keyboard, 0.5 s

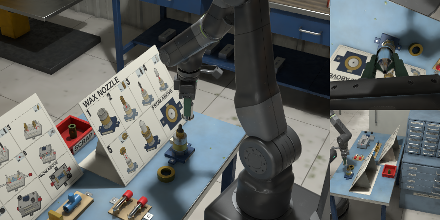R 66 903 1265, 0 100 0, -13 0 -99, 33. Base. Camera 1083, 0 58 81, 100 1 0

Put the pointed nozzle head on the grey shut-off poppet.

> a20 f4 s7 x33
